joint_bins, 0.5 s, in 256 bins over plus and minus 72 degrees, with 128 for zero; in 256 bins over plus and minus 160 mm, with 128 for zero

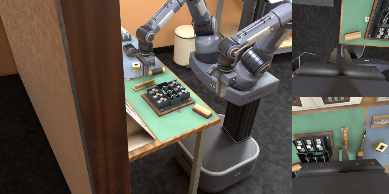R joints -40 46 -32 81 4 63 13, 519 -68 960, 0 0 -100, 1 -100 0, 8. L joints 8 -2 5 114 -21 68 5, 341 289 1027, 0 0 -100, -1 -100 0, 20. Torso joints 499. Base. Camera 1146 1091 1915, -36 -67 -64, -88 48 0

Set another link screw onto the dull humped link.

106 127 131 141 129 123 150 0 128 128 128 128 128 128 128 47 128 128 128 128
